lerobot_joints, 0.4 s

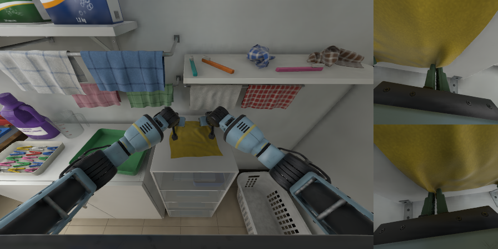R joints 73 15 -56 67 29 -59 32, 704 -109 897, 65 13 -75, -21 98 0, 7. L joints 75 8 -60 64 24 -63 42, 695 57 897, 65 -9 -76, 14 99 0, 5. Torso joints 473. Base. Head 0 43. Camera 150 0 1398, 73 0 -68, 0 -100 0
{"right_j1.pos": 73.2, "right_j2.pos": 15.2, "right_j3.pos": -56.1, "right_j4.pos": 66.9, "right_j5.pos": 29.5, "right_j6.pos": -59.4, "right_j7.pos": 32.4, "right_grip.pos": 6, "left_j1.pos": 75.1, "left_j2.pos": 8.4, "left_j3.pos": -59.6, "left_j4.pos": 63.8, "left_j5.pos": 24.3, "left_j6.pos": -63.1, "left_j7.pos": 42.1, "left_grip.pos": 4, "t1.pos": 472.7, "forward.pos": 0.0, "left.pos": 0.0, "turn_left.pos": 0.0, "pan.pos": 0.0, "tilt.pos": 43.1}

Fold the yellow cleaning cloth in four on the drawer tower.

{"right_j1.pos": 73.3, "right_j2.pos": 14.8, "right_j3.pos": -56.2, "right_j4.pos": 66.4, "right_j5.pos": 29.5, "right_j6.pos": -59.5, "right_j7.pos": 32.4, "right_grip.pos": 6, "left_j1.pos": 75.1, "left_j2.pos": 7.9, "left_j3.pos": -59.6, "left_j4.pos": 63.0, "left_j5.pos": 24.5, "left_j6.pos": -63.0, "left_j7.pos": 41.9, "left_grip.pos": 6, "t1.pos": 472.2, "forward.pos": -0.2, "left.pos": 0.0, "turn_left.pos": 0.0, "pan.pos": 0.0, "tilt.pos": 43.1}
